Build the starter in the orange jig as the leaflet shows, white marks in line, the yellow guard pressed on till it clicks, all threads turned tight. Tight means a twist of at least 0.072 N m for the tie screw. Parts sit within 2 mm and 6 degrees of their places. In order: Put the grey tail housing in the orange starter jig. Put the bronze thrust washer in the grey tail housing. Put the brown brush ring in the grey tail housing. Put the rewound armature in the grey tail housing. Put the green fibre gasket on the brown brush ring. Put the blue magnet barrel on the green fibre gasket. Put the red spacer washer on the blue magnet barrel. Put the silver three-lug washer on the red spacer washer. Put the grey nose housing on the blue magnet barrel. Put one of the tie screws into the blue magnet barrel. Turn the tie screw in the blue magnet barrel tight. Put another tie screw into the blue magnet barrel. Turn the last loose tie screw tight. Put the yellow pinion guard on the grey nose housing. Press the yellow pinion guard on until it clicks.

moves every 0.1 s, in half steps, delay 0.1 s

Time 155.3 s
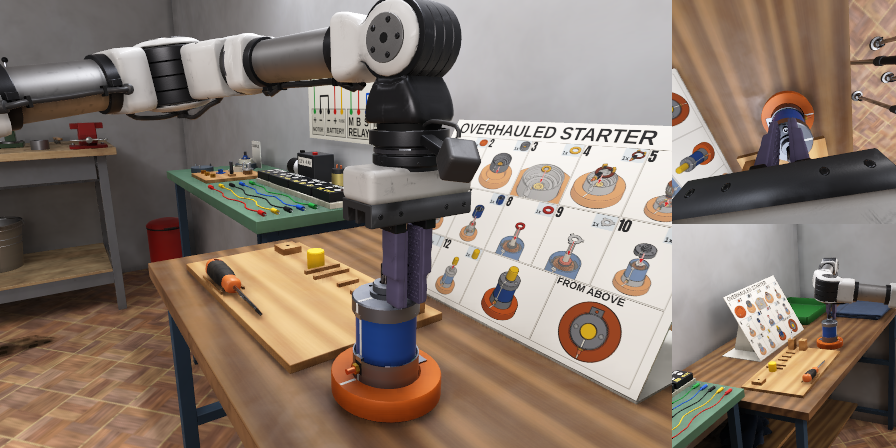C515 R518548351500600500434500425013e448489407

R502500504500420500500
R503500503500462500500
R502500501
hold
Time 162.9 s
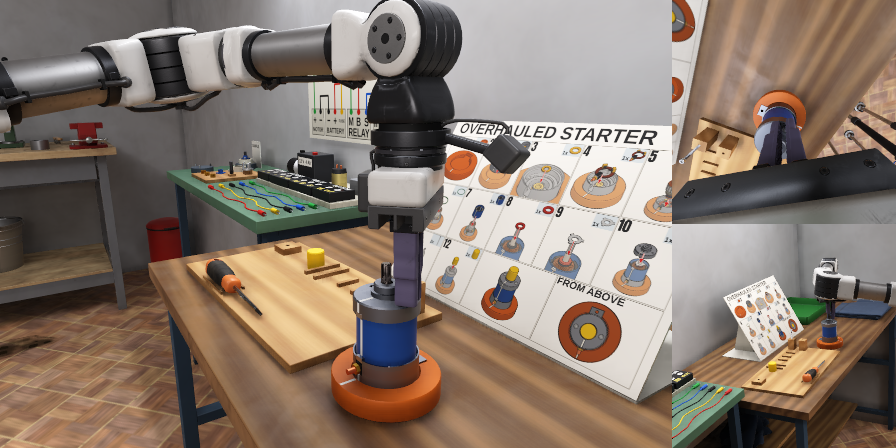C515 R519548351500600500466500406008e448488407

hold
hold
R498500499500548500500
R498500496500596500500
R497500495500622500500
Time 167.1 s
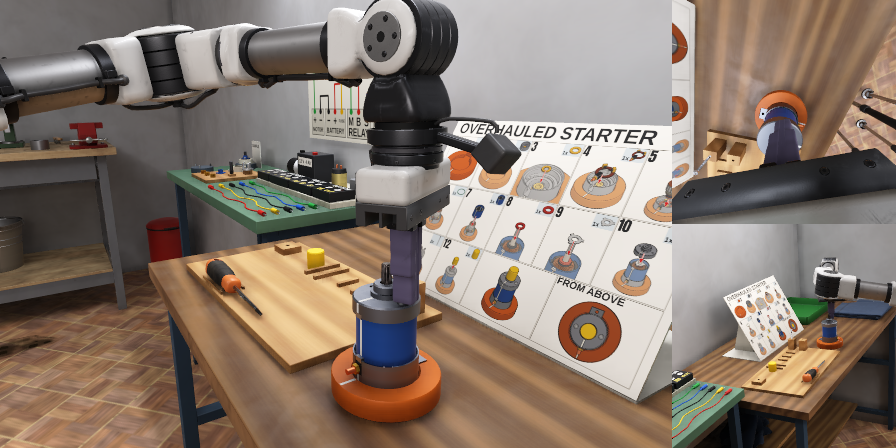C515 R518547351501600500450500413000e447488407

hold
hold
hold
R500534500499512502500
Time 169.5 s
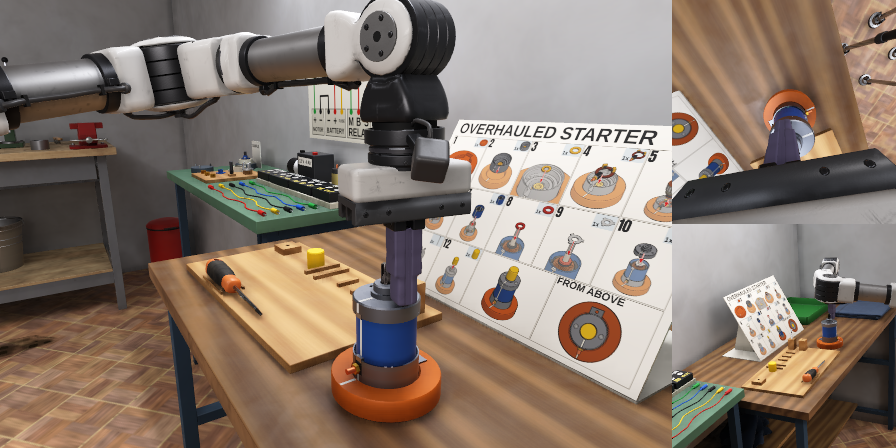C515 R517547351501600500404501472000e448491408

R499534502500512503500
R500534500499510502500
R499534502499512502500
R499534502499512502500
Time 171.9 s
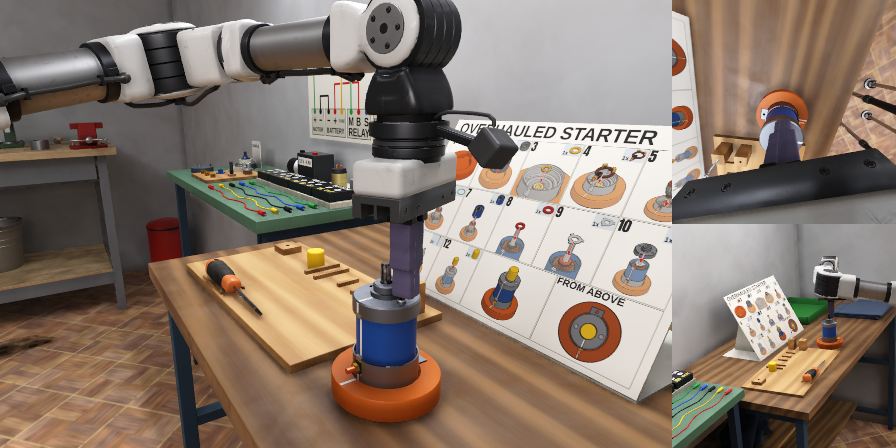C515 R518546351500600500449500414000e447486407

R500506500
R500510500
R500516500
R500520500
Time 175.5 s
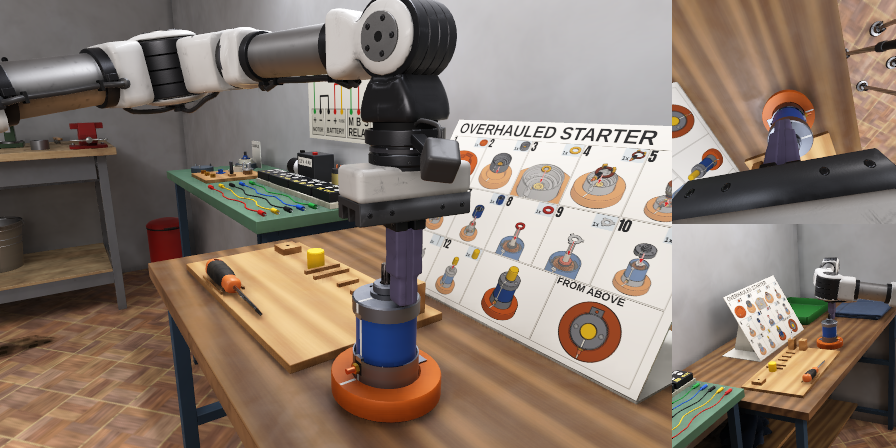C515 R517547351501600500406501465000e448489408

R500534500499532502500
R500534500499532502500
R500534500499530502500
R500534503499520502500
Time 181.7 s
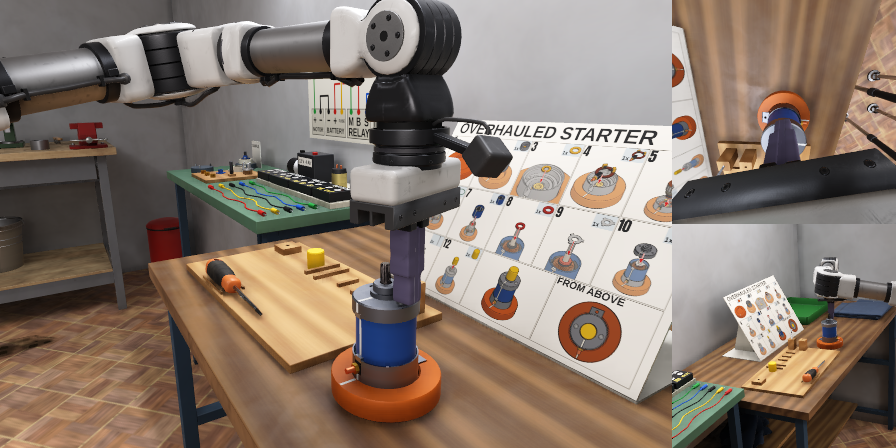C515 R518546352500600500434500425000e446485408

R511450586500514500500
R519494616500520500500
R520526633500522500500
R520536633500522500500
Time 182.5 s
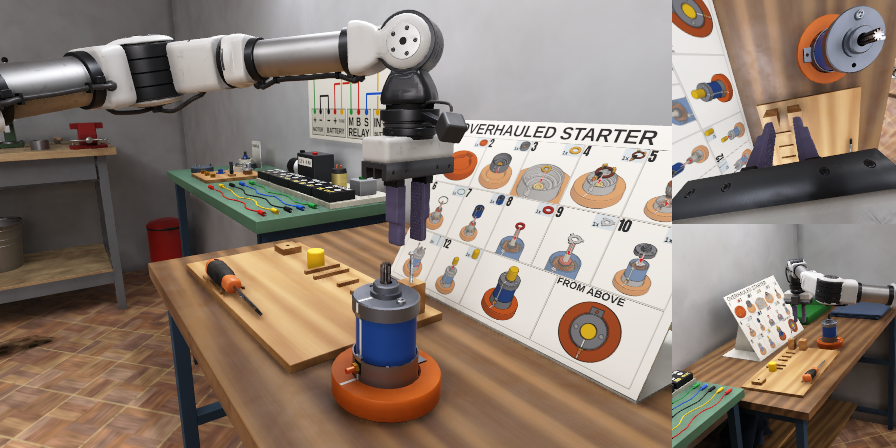C515 R524546394499600499417499444026e436490415

R505510534
hold
hold
hold
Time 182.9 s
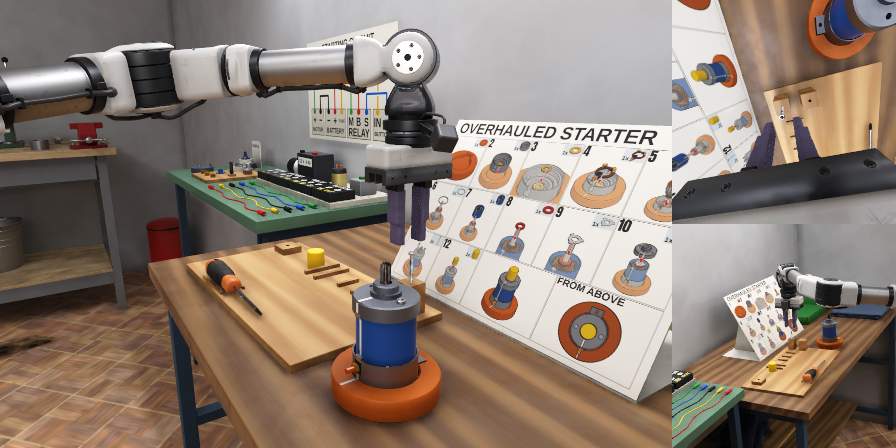C515 R525547400499600500416499447026e436491415

hold
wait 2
R501510498
R503520500498500499500
R503524500
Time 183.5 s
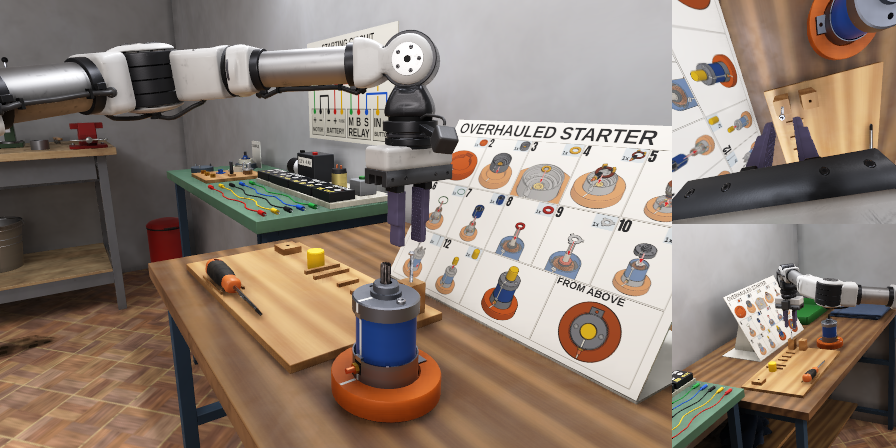C515 R525549399500600500416500446026e437492415

R502520501
hold
hold
hold
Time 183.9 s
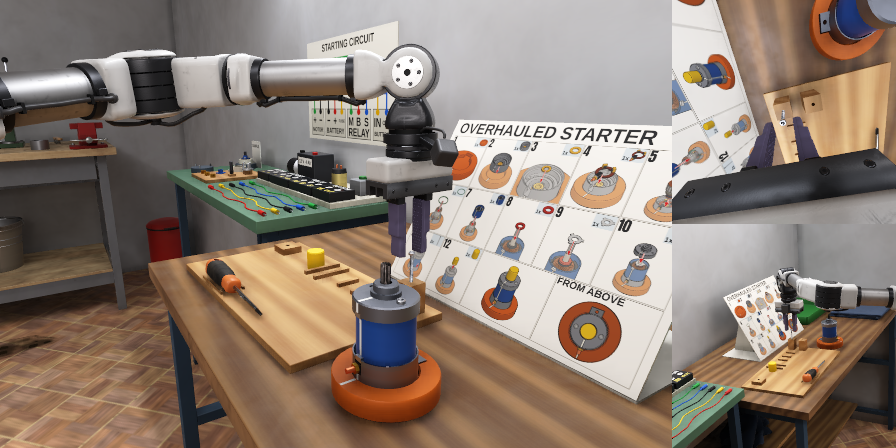C515 R525552400500600499416500446026e436493416

R500500500500500500474
hold
hold
hold
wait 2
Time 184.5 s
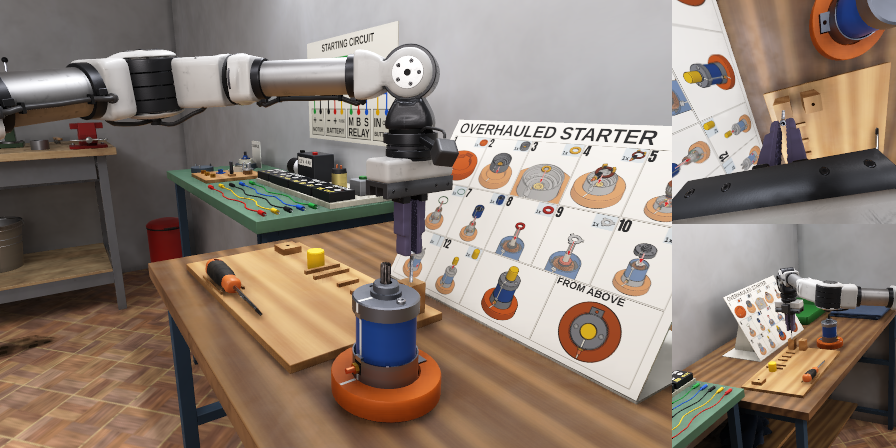C515 R525552399500600499416500446008e437493416

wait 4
R500484500
R498466499
R500452500
R500452500
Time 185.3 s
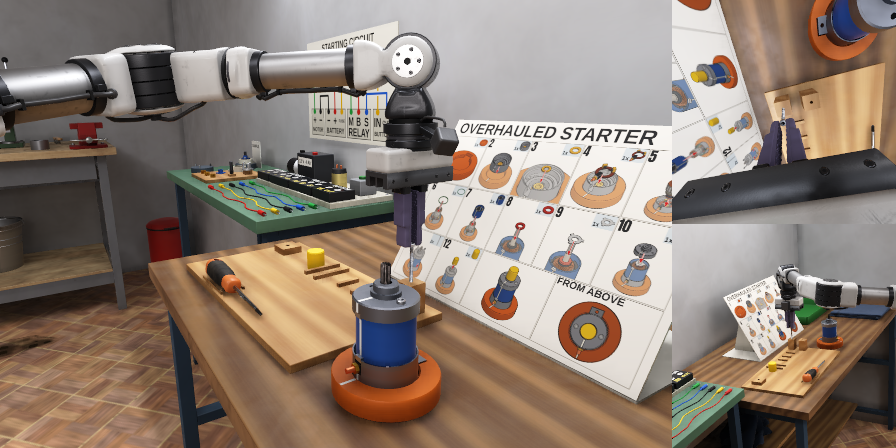C515 R525546399500600500416500446008e436490415

R500456500
R500464500
R500478500
hold
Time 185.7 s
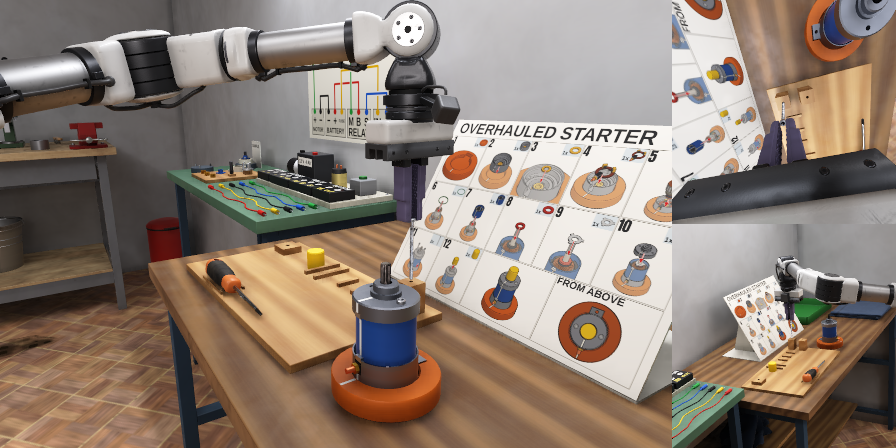C515 R525539399500600499416500446008e437487414

hold
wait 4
R492488482
R481474460
R471460433
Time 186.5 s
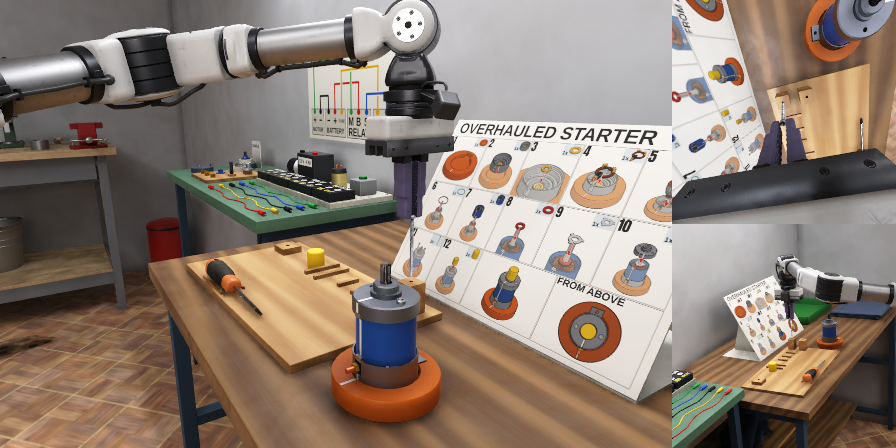C515 R524536396500600499416500446008e436485415

R462456415
R456450398
R452450396
R454452400
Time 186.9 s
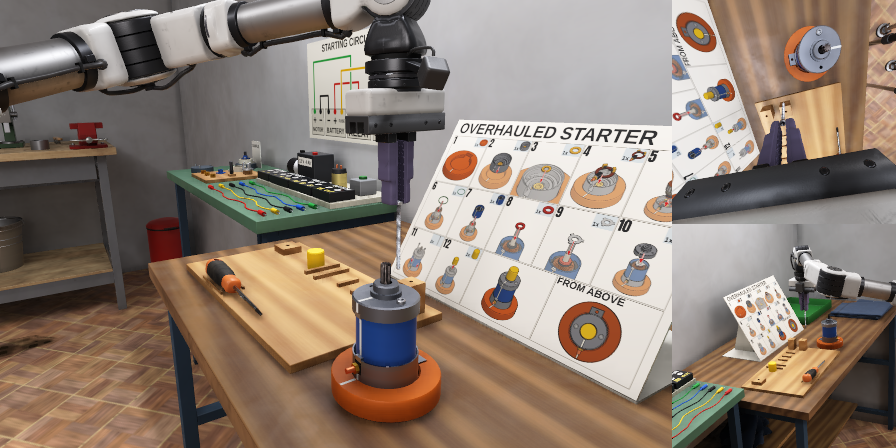C515 R517528380501600500416500446008e433479414

R459462412499502502500e505480491
R473490440
R486516467
R496522489
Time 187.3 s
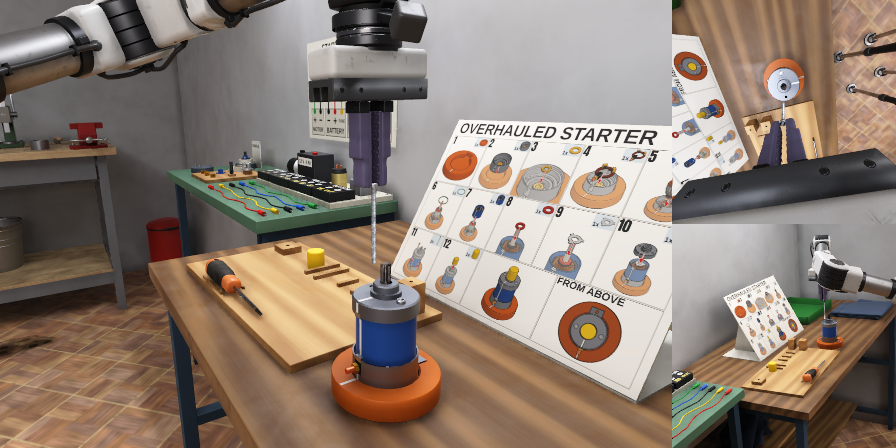C515 R510524364500600500415500447008e434477413

R500510497
hold
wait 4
R500502500
R502506501
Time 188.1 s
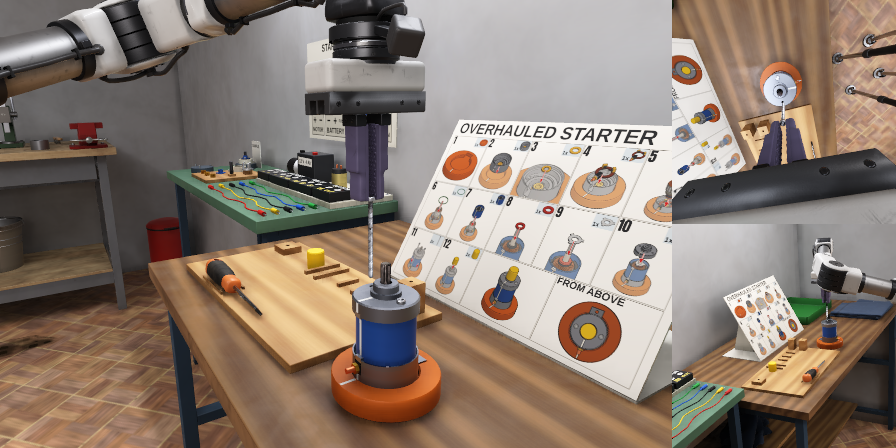C515 R510525364500600499415500447008e434477413

R502508504
R500510503
R500510500
hold
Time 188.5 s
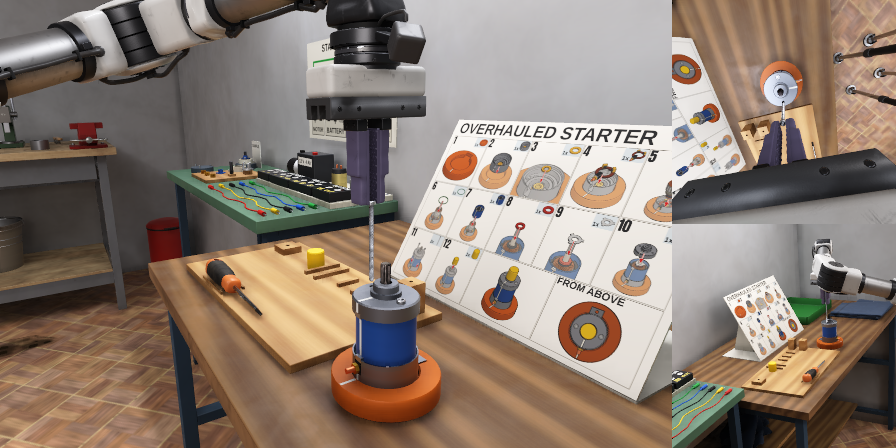C515 R510527364500600499415500447008e434478413

R500504500
R500502500
R500506500
R500508500
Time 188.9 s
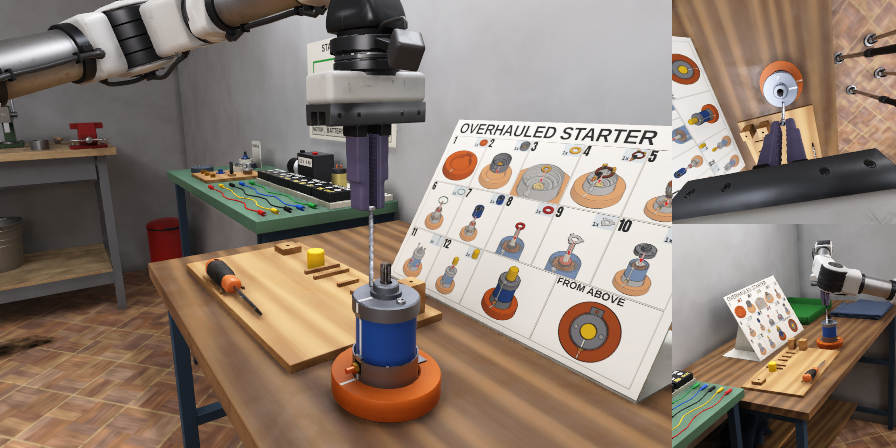C515 R510527364500600499415500447008e434478413

R500500500
hold
hold
hold
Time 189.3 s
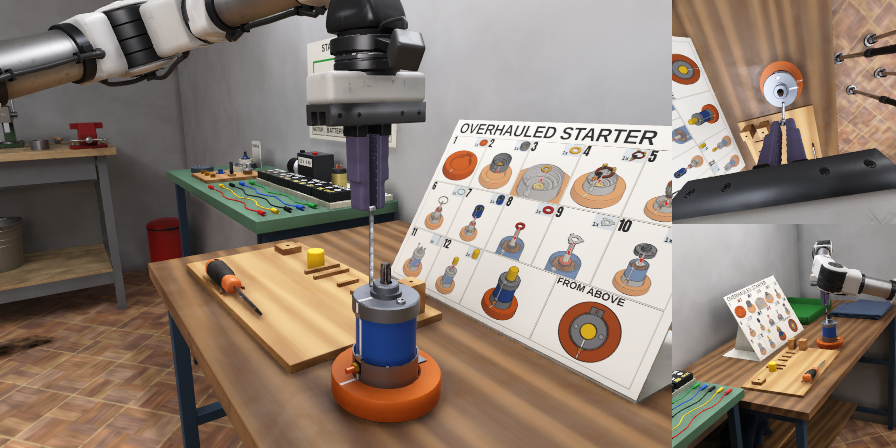C515 R510527364500600499415500447008e434478413

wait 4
R501500498
hold
R501502498
hold
R500504500
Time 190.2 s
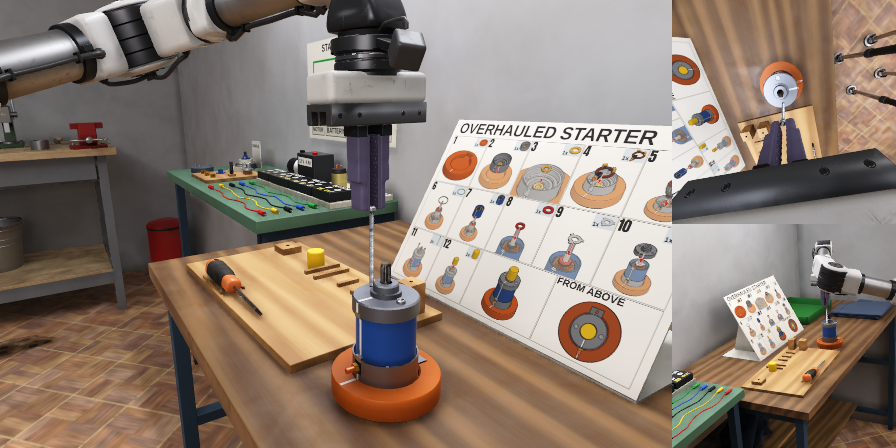C515 R510528364500600499415500447008e435478413

R500506500
R500508500
R500506500
R500504500
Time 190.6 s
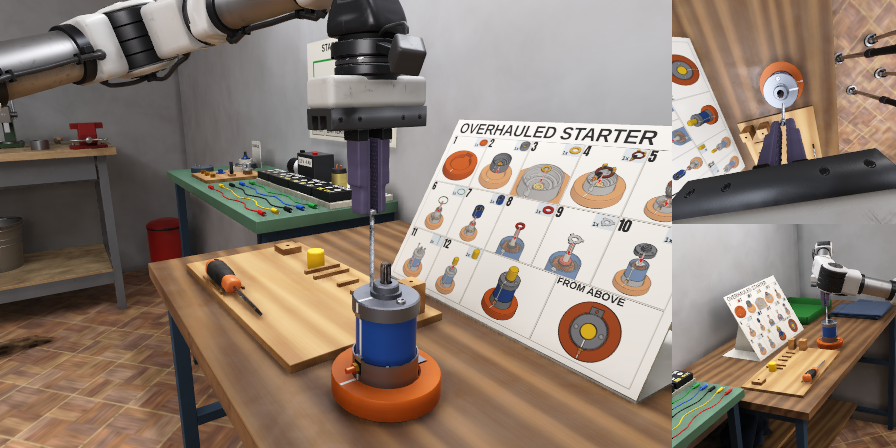C515 R510529364500600499415500447008e435479413

hold
R500502500
hold
hold
hold
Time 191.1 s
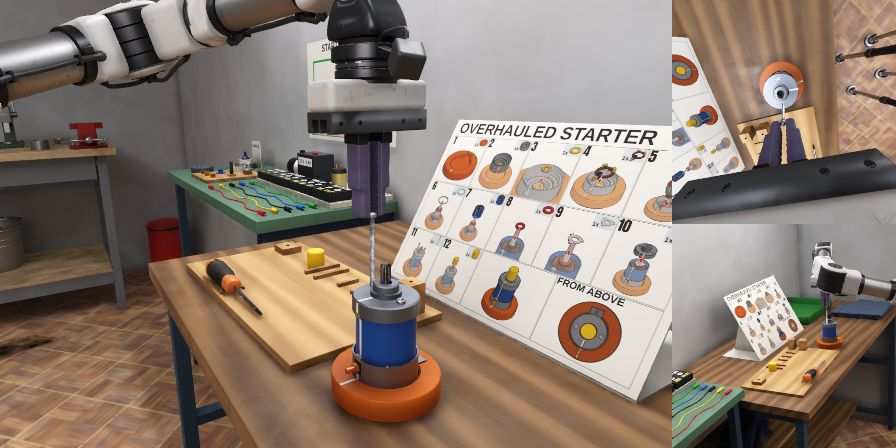C515 R510529364500600499415500447008e435479414

R499514502
R497530500
R499540502498500499500
R500538500
R500538500
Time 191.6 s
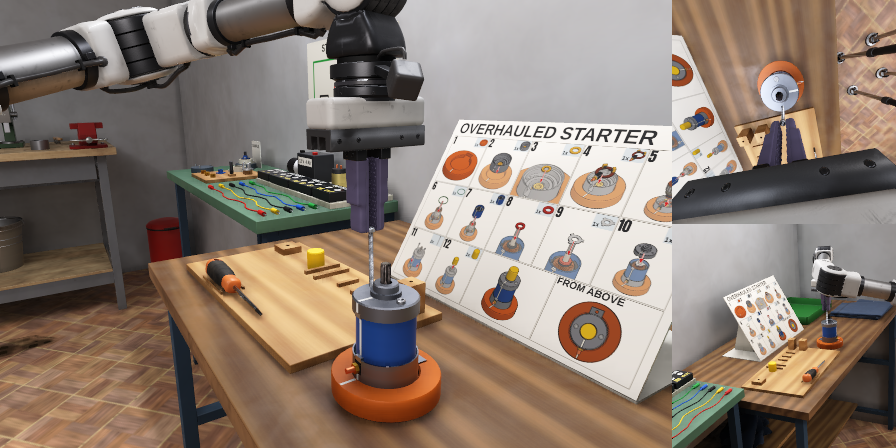C515 R510535364500600499415500447008e434482415

R500538500
R500534500
R500526500
R500514500
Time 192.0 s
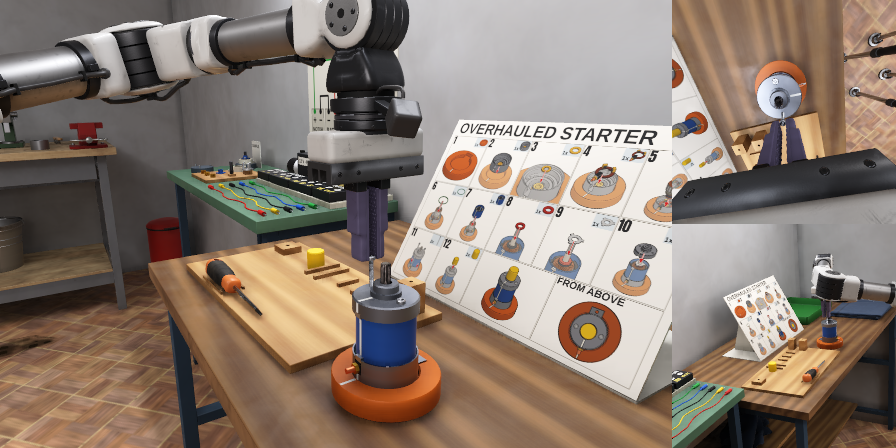C515 R510542364501600499415500447008e435486415

R500506500
hold
hold
hold
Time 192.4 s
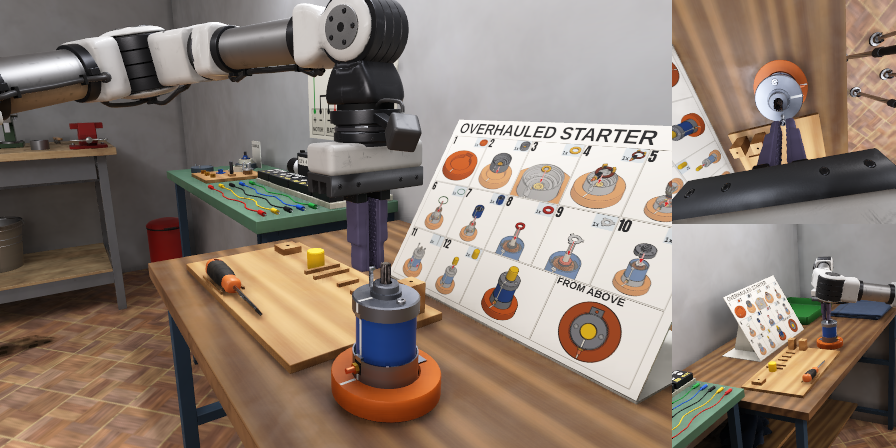C515 R510544364501600499415500447008e435486415

R500502500
R500504500
R501508498
R501510498
R500512500
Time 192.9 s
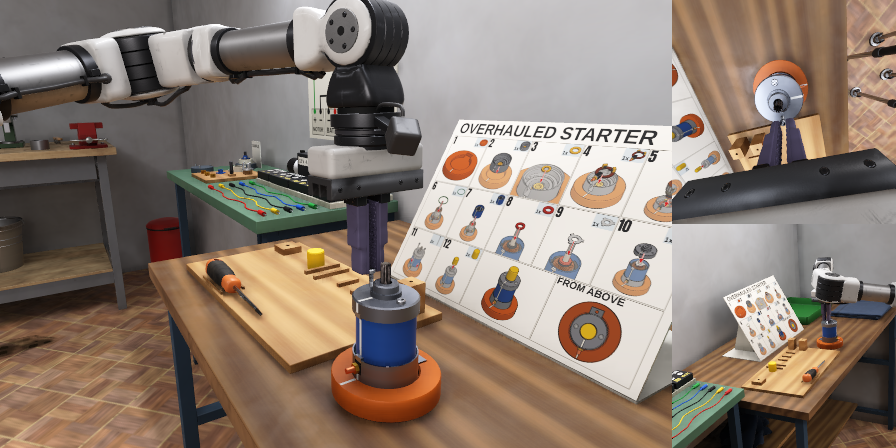C515 R510545364501600499415500447008e435487415

R500512500
R500510500
R500506500
R500504500
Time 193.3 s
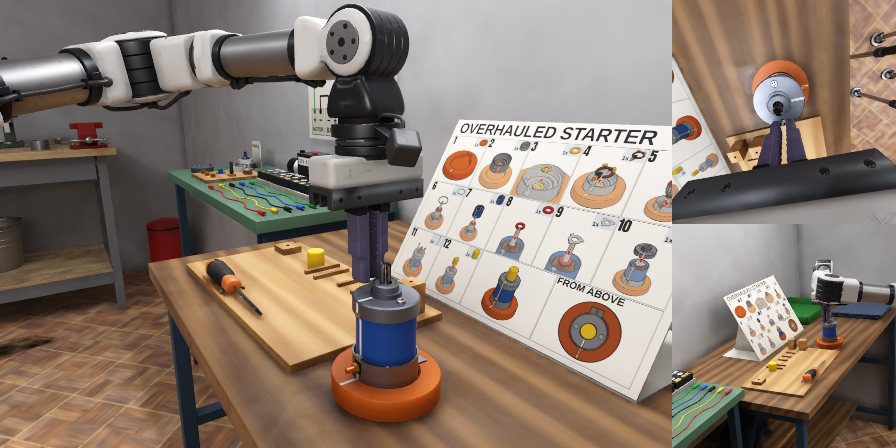C515 R510547364501600499415500447008e435488416

hold
R500502500
hold
hold
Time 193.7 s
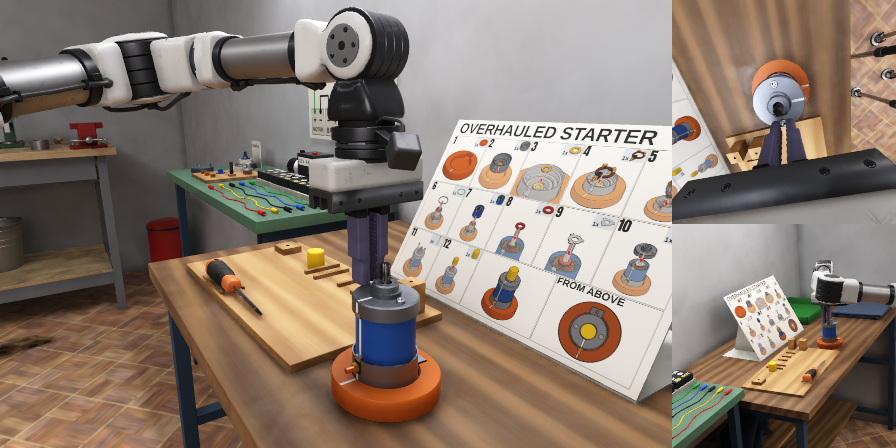C515 R510547364501600499415500447008e435488416

R500500500500500500510
R500500500500500500505
hold
hold
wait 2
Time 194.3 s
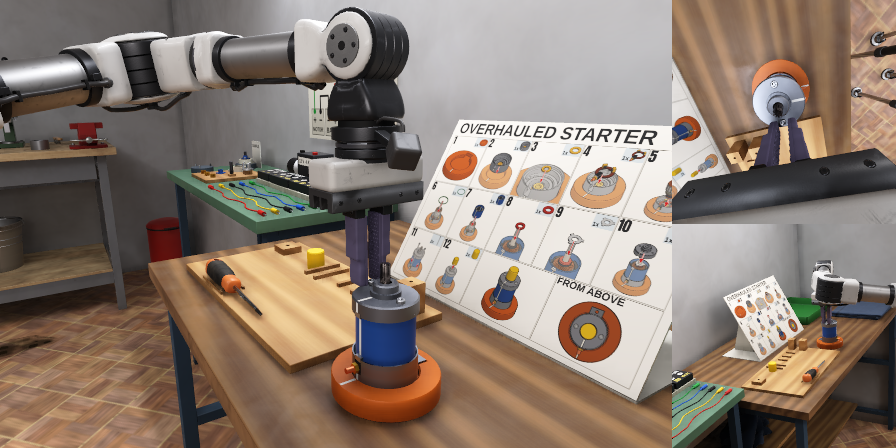C515 R510547364501600499415500447013e435488416

R498502499502480501500
R497504497502446501500
R497504497502418501500
R497502497500408500500
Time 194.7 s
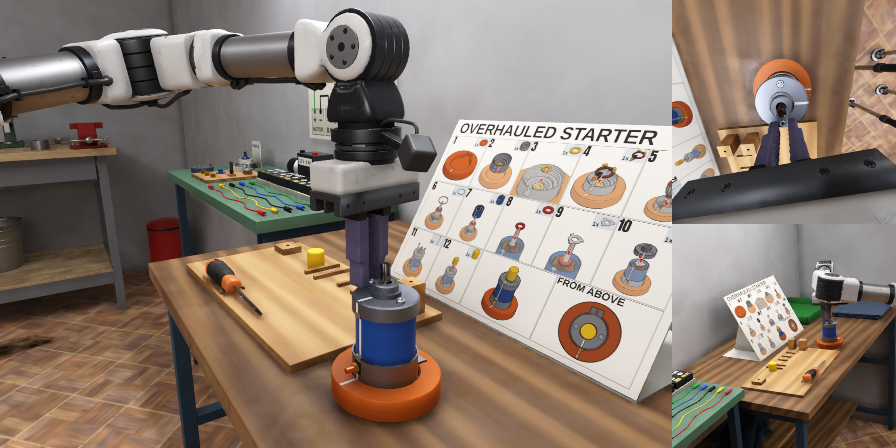C515 R509548364500600500442500418013e435486415

R497500497500426500487
R498500499500458500500
R500500500500510500500
R503500503500568500500
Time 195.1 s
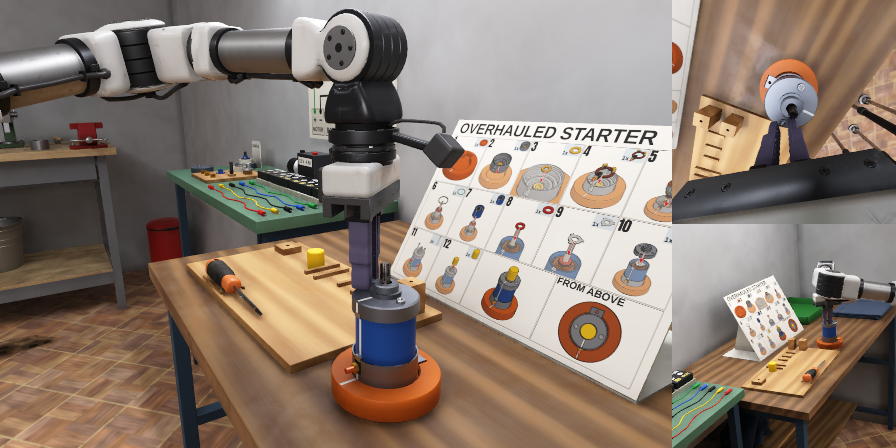C515 R509548364500600500456500410008e435484415

R505500504500608500500
R506500505500622500500
R506500502501624498500
R507500501501626498500
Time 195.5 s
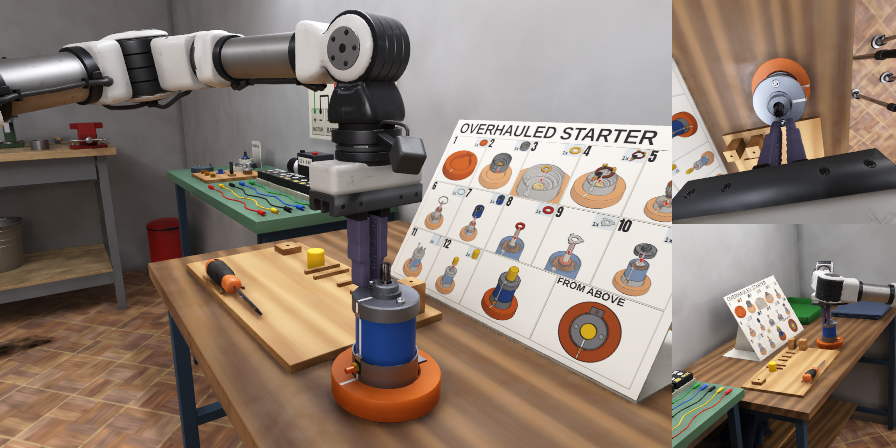C515 R510548364500600500404500473008e435488415

R506500500501602498510
R503500500500558500505
R500500500500496500500
R496500499499432502500
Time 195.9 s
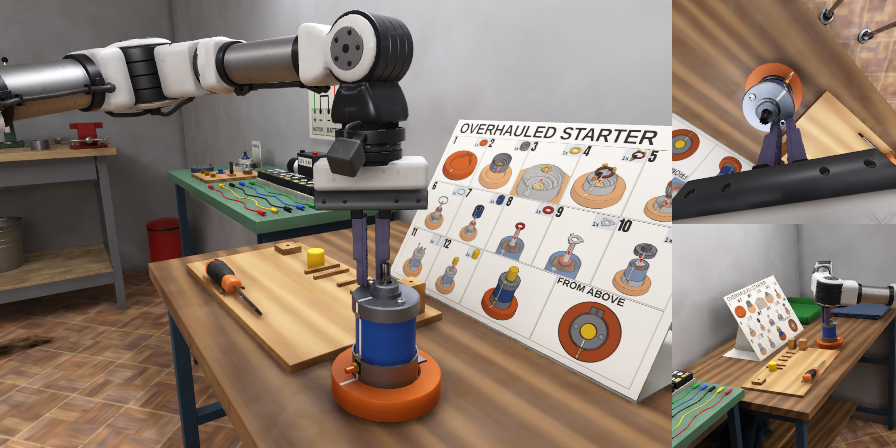C515 R511548364500600500400500499013e436490415

R493500499499392502500e498490499
R494500498499376502500
R495500496500374500500
R494500495500374500500
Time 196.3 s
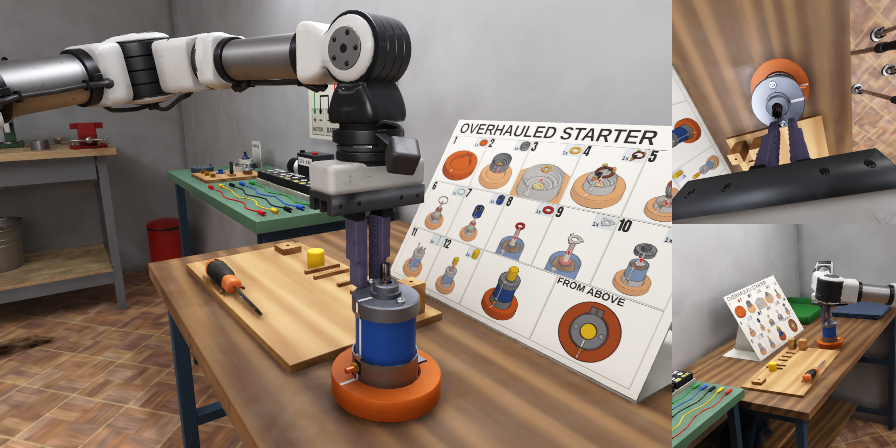C515 R510548364500600500435500424013e435487415

R495500496500400500487
R497500497500442500500
R500500500500504500500
R502500504500566500500
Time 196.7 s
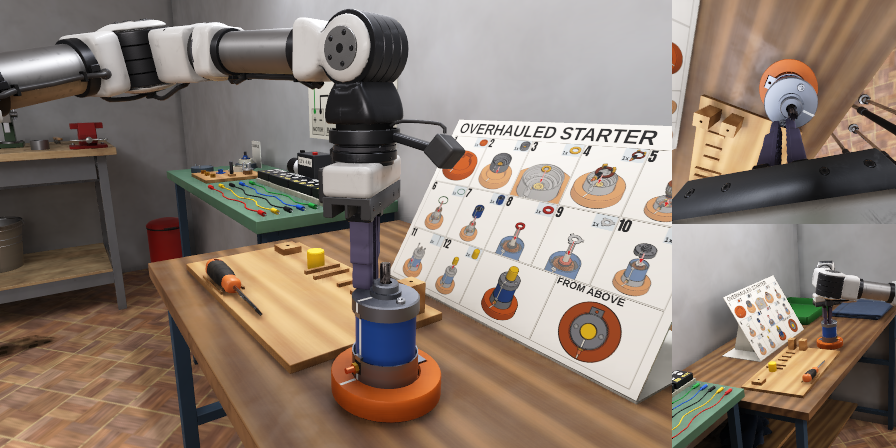C515 R509548363500600501462501408008e435484415

R503500505500608500500
R505500504500624500500
R506500502501626498500
R506500502501626498500
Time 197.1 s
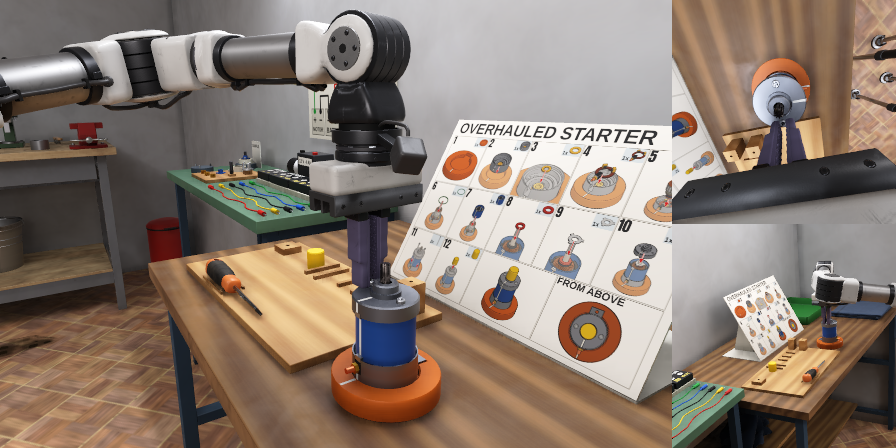C515 R510548364500600500407500463008e435488415

R506500502500602500510
R503500500500558500505
R500500500500496500500
R496500499500432500500
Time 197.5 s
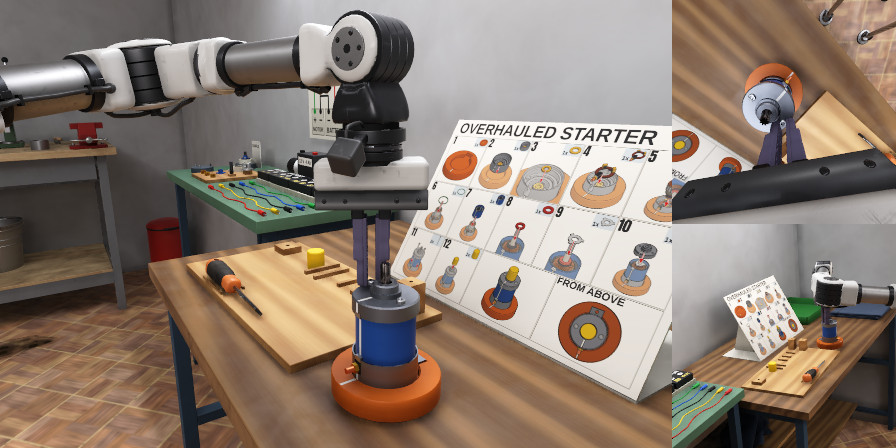C515 R511548364500600500400500505009e436490415

R493500499500390500500e498490499
R494500498500376500500
R495500496499376502500
R494500495499376502500
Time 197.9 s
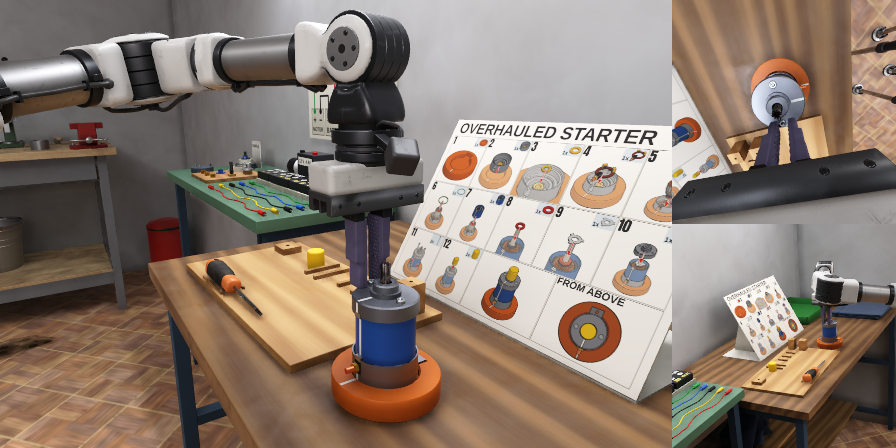C515 R509548364500600500434500424013e435487415

R495500496499398502487
R497500497500442500500
R500500500500504500500
R503500503501568498500
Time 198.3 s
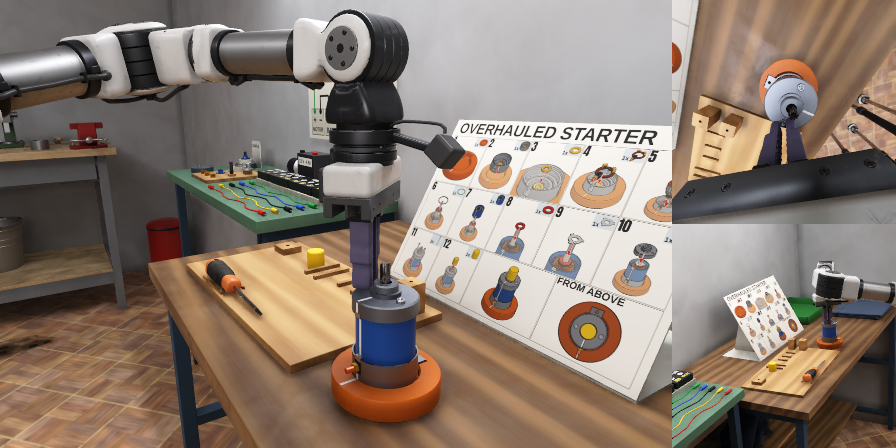C515 R509548364500600500456500410008e435485415

R505500504501608498500
R505500504501624498500
R506500502500624500500
R506500502500626500500
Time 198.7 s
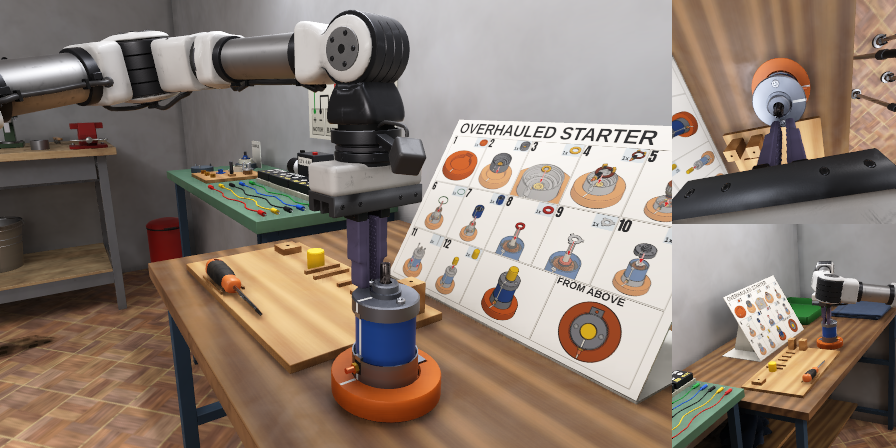C515 R510548364500600500404500473008e435488415

R504500501500602500510
R503500500500558500505
R500500500500494500500
R496500499500432500500
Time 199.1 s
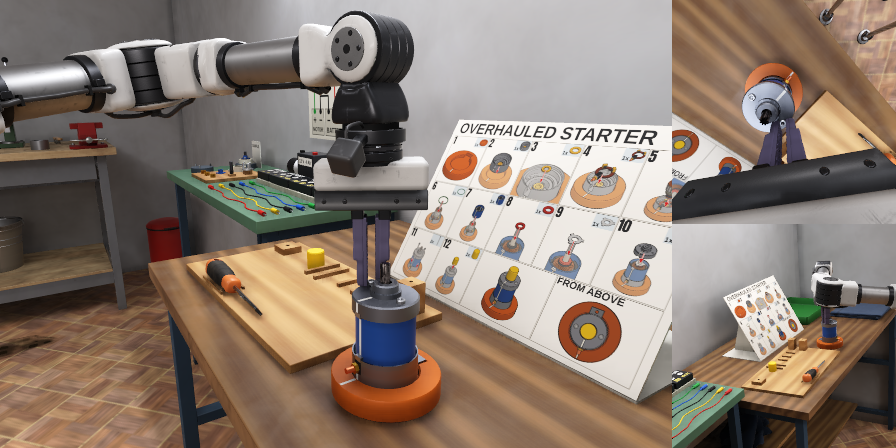C515 R511548364500600500400500504016e436490415

R493500499500392500500
R494498498499378502500
R495500496499376502500e498488499
R494500495499374502500
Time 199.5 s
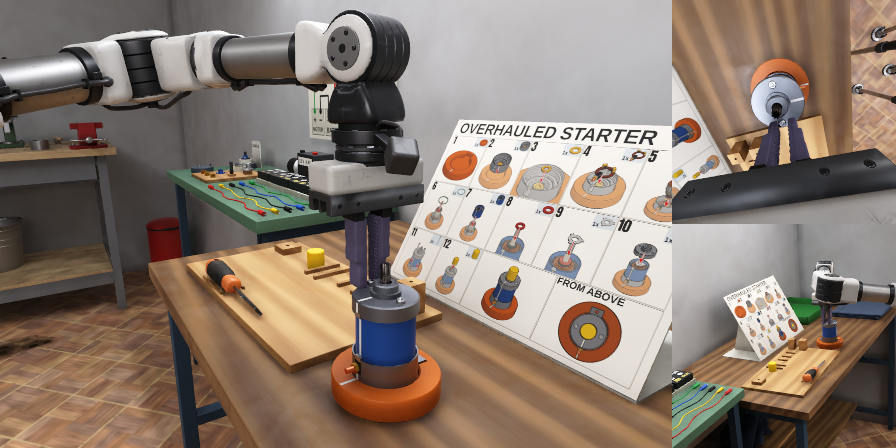C515 R509548364500600500434500425013e435487415

R495502493500398500487
R497500497500442500500
R502500501500504500500
R502500504500568500500
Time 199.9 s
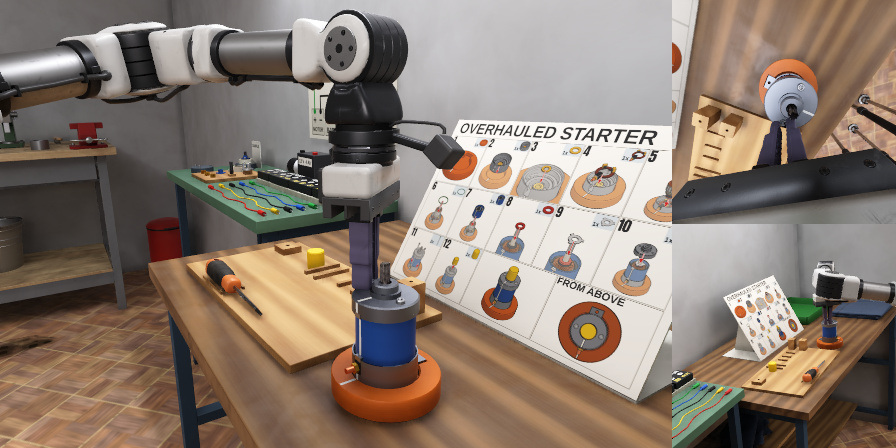C515 R509548364500600500456500410008e435485415

R505498504501610498500
R505498504501624498500
R506498502500624500500
R506498502500624500500
